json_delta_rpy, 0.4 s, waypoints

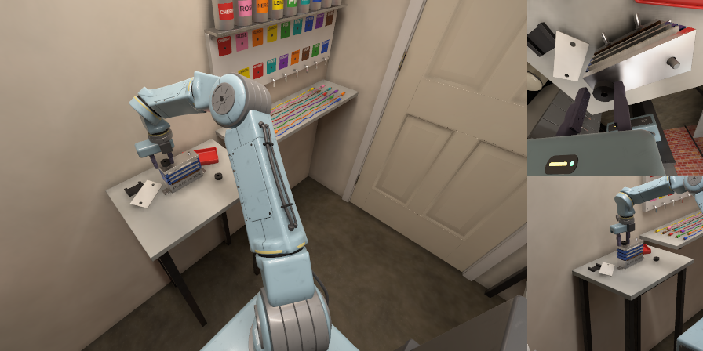R 649 -71 122, 0 0 -100, -22 -98 0, 38. Base. Camera -1 127 634, 52 -50 -69, -70 -72 0

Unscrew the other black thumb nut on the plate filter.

{"arm": {"position": {"x": -9.4, "y": 1.3, "z": -0.2}, "rotation": {"roll": 0.0, "pitch": 0.0, "yaw": -30.9}}, "base": {"forward": 0.1, "left": 0.0, "turn_left": 0.0}}
